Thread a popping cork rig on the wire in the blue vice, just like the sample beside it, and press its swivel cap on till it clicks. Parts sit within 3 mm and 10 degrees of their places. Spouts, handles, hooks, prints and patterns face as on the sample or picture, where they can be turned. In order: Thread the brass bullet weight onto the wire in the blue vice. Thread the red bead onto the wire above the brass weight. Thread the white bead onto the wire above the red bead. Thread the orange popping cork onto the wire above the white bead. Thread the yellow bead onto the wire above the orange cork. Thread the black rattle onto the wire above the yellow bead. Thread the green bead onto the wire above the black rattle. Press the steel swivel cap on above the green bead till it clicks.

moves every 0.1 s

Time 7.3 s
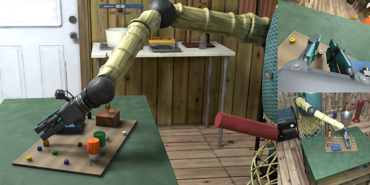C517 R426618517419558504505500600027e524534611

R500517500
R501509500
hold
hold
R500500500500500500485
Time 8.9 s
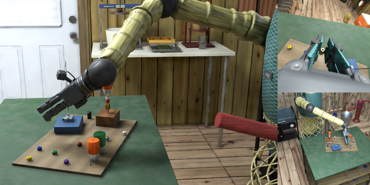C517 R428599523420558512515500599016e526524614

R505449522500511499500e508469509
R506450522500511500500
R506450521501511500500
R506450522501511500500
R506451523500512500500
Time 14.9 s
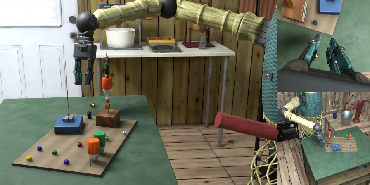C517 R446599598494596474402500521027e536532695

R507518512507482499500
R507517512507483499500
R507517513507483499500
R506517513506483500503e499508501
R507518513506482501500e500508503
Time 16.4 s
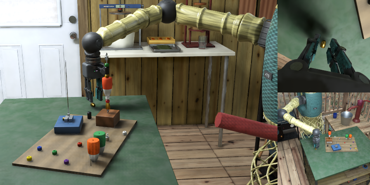C517 R454620615500600500413499450030e537538698

R500517497500499500497
R500520498
R500515499500499500500
R501508499
hold
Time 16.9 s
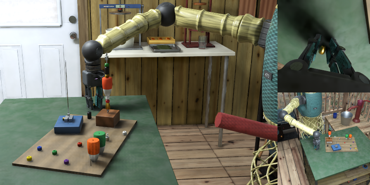C517 R454628614500600500414500449027e535542697

hold
R500500500500500500485
hold
hold
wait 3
R500489499
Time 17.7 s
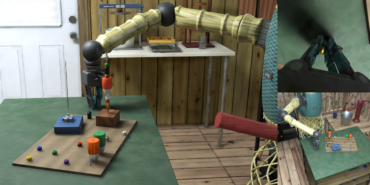C517 R454628614500600500414500449016e535542697

R500477497499501499500
R498469490494504496500
R495468482489506494500
R493469478486506493500
R494470477485507492500
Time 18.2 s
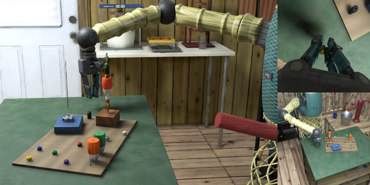C517 R452613607507599485411500455016e535539696

R494470477484507493500
R494470477484507494500
R494471478484507494500
R494471478484507494500
R494472478483507495500
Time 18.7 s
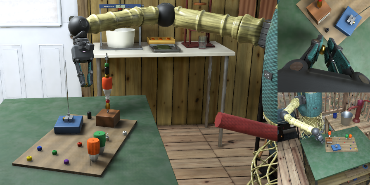C517 R449597595515588456405500468016e534542695

R494472478483508495500
R494472479483508495500
R495472479483507496500
R495473479483507497500
R495473479483508497500
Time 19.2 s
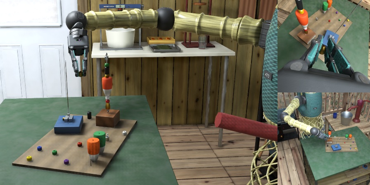C517 R445582583514569429402500481016e534548695

R495473479483508498500
R495474479483508498500
R495474479483507498500
R495475479482507499500
R495475479482508500500
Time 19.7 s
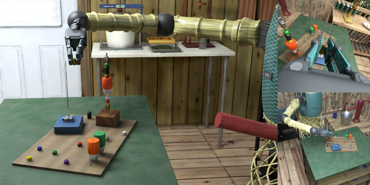C517 R442567572505542409400500495016e534555697

R496477480484508500500
R496481482486507501500e500532498
R496485483487507501500e499534496
R495490481486507501500e500536494
R496492479485508502500e500538492
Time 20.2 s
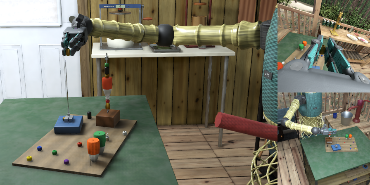C517 R439557562491517402400500509016e534570695

R498498478486508502500e501536492
R500503481489507502500
R502504489493504501500
hold
R501500499
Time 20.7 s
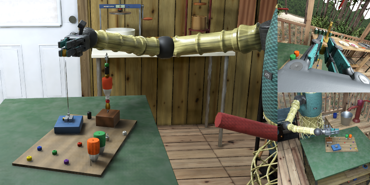C517 R438557555481500402402500519016e534582693

hold
hold
hold
hold
R501499499
hold
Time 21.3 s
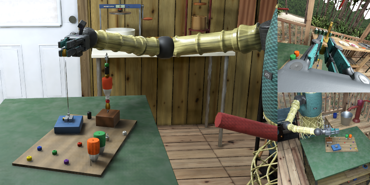C517 R439557555482500402402500518016e534582692

hold
hold
R501504502
R501508503
R500509503
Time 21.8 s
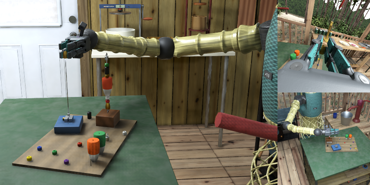C517 R439559556482500402402500518016e535583693

R500508501
R500508499
R500507499
R500505500
hold
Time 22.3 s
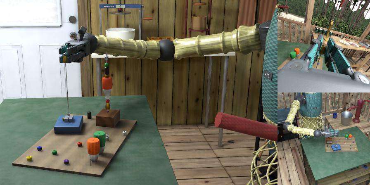C517 R439563556482500402402500518016e535586693

R501499499
hold
hold
hold
R500510500
R500522500
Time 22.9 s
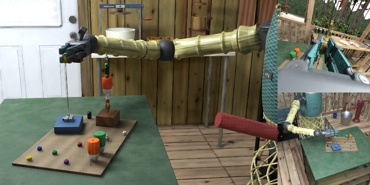C517 R439564556482500402402500518016e536587693

R501534500
R501540500
R501543499
R501544499e507525496
R501545500e507524496
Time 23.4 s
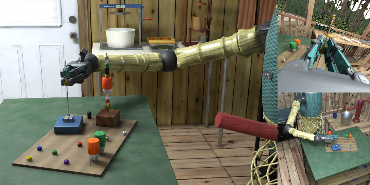C517 R439586556482500402402500518016e539600691

R501544500e507525494
R501541500e507523494
R501538500e506520494
R501530500
R501520500500500500522
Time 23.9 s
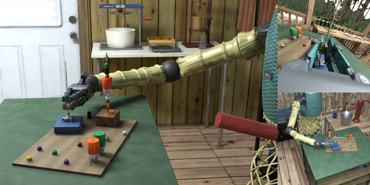C517 R439608556482500402402500518016e543612688

R501509500
hold
hold
R500500499
hold
hold
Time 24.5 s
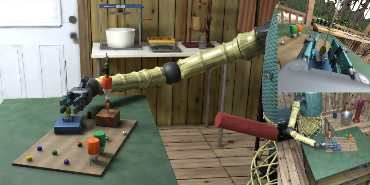C517 R439610556482500402402500518038e543614687

hold
R501490502506500499500
R501480505513500498503
R501472507517500497500e487444519
R502472507518500496500e489447515
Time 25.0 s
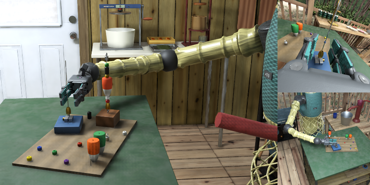C517 R439601558482519403402500518041e539599693

R502472507519501496500e488442511
R501471507519501497500e489437508
R502465506518501497500
R502463505518502496500
R502456504517504496500
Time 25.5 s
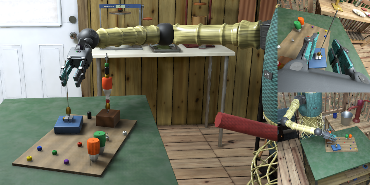C517 R440583562481550416402500522041e534566696

R503450502515505497497
R504446499513506497497
R505447497512508497500
R506455489510511497500
R508464480508514497500
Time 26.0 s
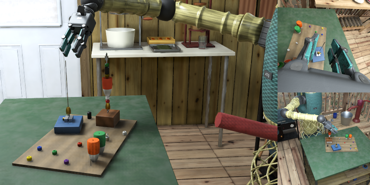C517 R443557559473568432407500538038e534535691

R509479474505516498500
R509491471502516499497
R508501473501514500500
R507505476500513500500
R509511471499514500500
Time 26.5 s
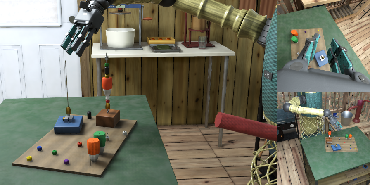C517 R447555545456571444421500562035e534517680

R510517467499516501496
R510527465499517501500e495484465
R509536466499517501500e492494463
R506544473499514501500
R504548479499511501500
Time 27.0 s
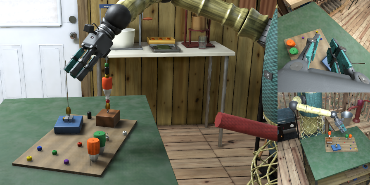C517 R451573528441569458442500581031e531511662

R503550483499509501500
R503551485500508501497
R502551486500508501497
R502550485499507501500
R502550486499507501500
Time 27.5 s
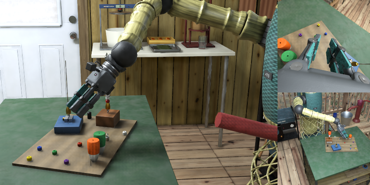C517 R452601519435568466455500589028e524523649

R502547487500507501500
R503537489500506501500
R502525492500504501500
R501513497
hold
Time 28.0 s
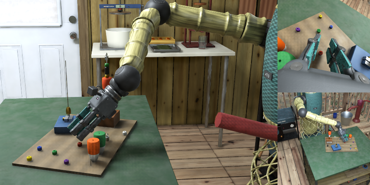C517 R452616515431567472462500592028e521534639

R501500500
hold
R500501500500500500497
R500506500
R500512500500500500496
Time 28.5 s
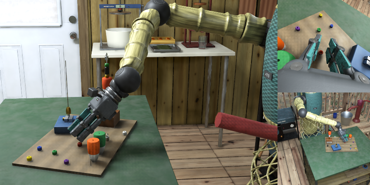C517 R453618515431567472462500592024e521534639

R500514500
R500513500
R500508500
hold
hold
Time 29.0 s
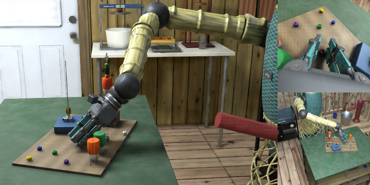C517 R453623515431567472462500592024e521538638

R500499500500500500486
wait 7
R500500500
hold
hold
R500489501
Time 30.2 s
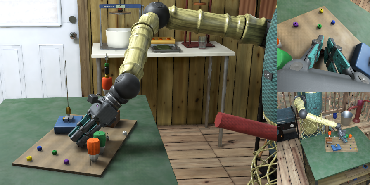C517 R452622516431567472462500592013e521538639

R499476503500502500500
R496463509500508500500
R493455516500514500500
R491452520500517499500
R490450522500519500500
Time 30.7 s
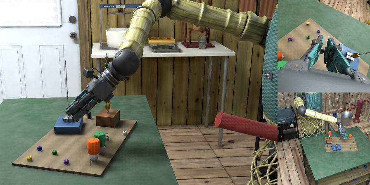C517 R449600523427567486482501598013e523526640

R490450523501519500500
R490450523501519500500e507477496
R489451522501520500500
R489451523500520500500
R489451523500519500500
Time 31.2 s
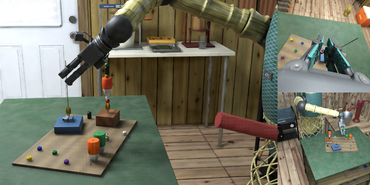C517 R443573536427567512517501598013e527513639

R490453523501519500500
R491460520501517501500
R491469517501514501500
R491479520501513500500
R491489524500512500500
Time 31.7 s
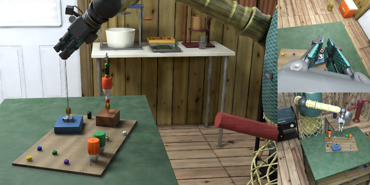C517 R438556547434567533544500590013e531505634

R491495525500511501500
R492496522500509500500
R496498512500505500500
hold
hold
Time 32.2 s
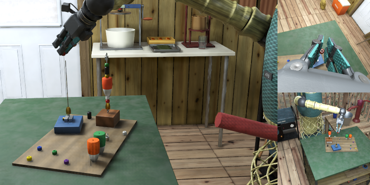C517 R436555555437567539553500585013e531505636

hold
R503504498
R506509496
R504512497
R502513499
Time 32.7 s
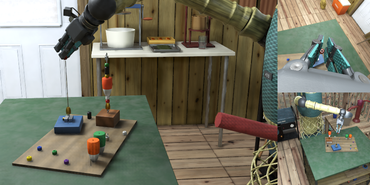C517 R437559553437567540553500585013e530505635

R501518500
R500525500
R500536499
R500545499
R500550500
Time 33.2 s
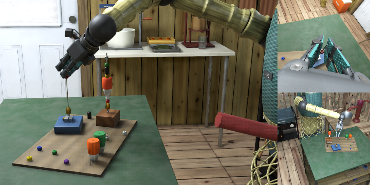C517 R437578553437567540554500584013e527513635

R500549500
R500547500500500500500
R500543500
R500533500
R501522500500500500521
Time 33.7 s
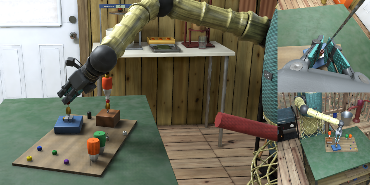C517 R437600554437567540554500584014e524524633

R501510500
hold
hold
hold
hold
R509501494500499500500
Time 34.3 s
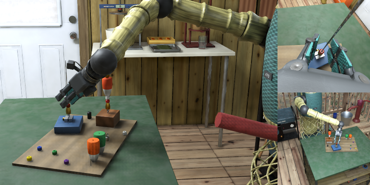C517 R438602553437567540554500584035e523526633

R520503488500498500500e500500499
R531504481500497501500e500499497
R539506478500496501497
R545509479501497501500
R547511483501497500496
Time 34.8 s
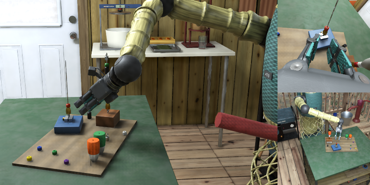C517 R458606543434566536548500588030e524524631

R540510489
R532509495500499500500
R528509499
R528510500
R534512499501500500500
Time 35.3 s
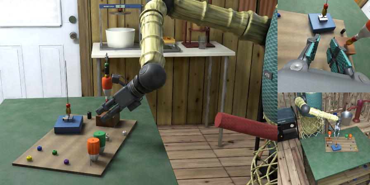C517 R475611541433565535546500589030e524524629

R539514497501500501497
R534513496
R523509496
R511505498
hold
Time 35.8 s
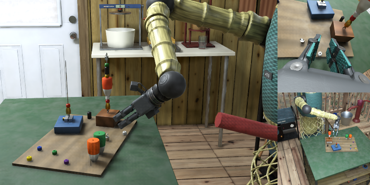C517 R488616539432564535546500589027e524525626

hold
hold
R501507499
R501513499500500500497
R500515499
R500512499
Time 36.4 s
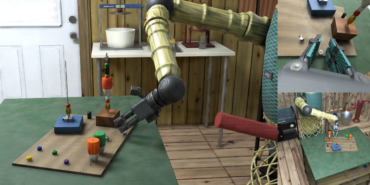C517 R488621539432564536546500589024e523528625

R501507499
hold
R500500500
R500500500500500500486
hold
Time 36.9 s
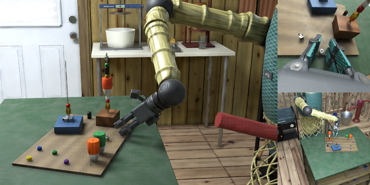C517 R489623539432564535546500589024e523529624

hold
hold
hold
R500499500500500500496
R500499500500500500505
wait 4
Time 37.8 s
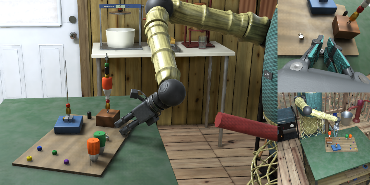C517 R488623539432564535546500589014e523529624

R500490500
R498479501
R489468503
R480462505
R474460506500499500500
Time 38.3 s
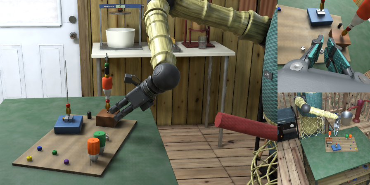C517 R482608541432565535546500589014e524522628

R471459506
R470458507
R470458507
R470458507
R470458507
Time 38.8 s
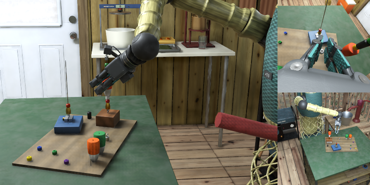C517 R466585544432565535545500589014e528511635

R470458507
R470458507
R469459508
R470461508
R473466508
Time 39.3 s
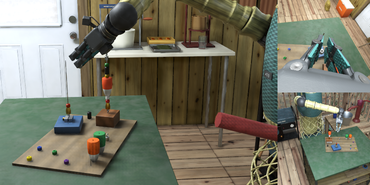C517 R449563549432565535546500589014e531504638

R476471507500501501500
R478480507500502501500
R481489508500504500500
R482495509500505500500
R483498509500506501500
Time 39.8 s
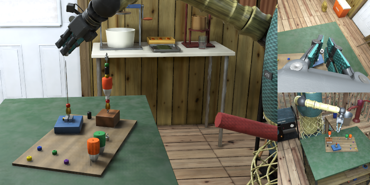C517 R438555554435565539551500586014e531503636

R490499505501504501500
hold
hold
hold
R503505499
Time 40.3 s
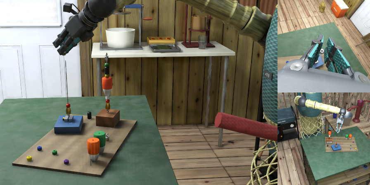C517 R436555554435564541553500585014e531503635

R505510497
R504511498e497508501
R502511499
R500516500
R500523500
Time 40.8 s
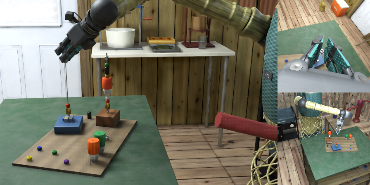C517 R438563554435564541553500585014e530507635

R500534500
R500542500
R500546500
R500546500
R501544500
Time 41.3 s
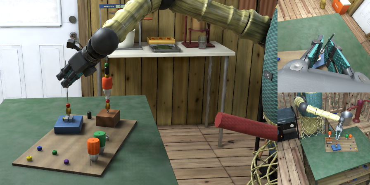C517 R437586554435564541554500584014e526517634

R501541500
R500531500
R500521500499500500521
R501509500
R501502500
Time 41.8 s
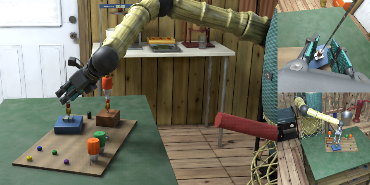C517 R437599554435564541554500584035e524524633

hold
hold
hold
R508499495500494499500
R517499490500487498503
R521499487499483498500
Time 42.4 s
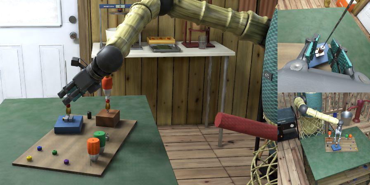C517 R441599551433565535545500589035e524523636

R521500485499482498500
R519501484499482497500
R518500482499482497500
R517499481499482497500
R516500480500481497503
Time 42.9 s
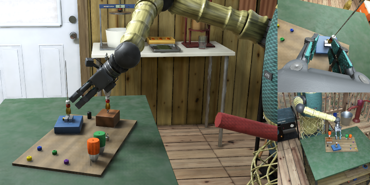C517 R452599542428569509513500599038e525519645

R513500479500481497500
R511501477499481497500
R509501476500482497500
R508501475500482498500
R505500474500483498500
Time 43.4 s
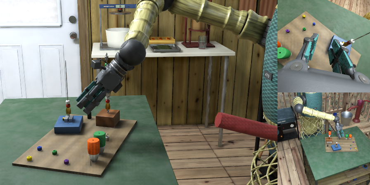C517 R457599530432572485478500598041e525520648

R504501475500484498503
R504501474500483498500
R504502473501482497503
R504502473501482497500
R505502472501482498500
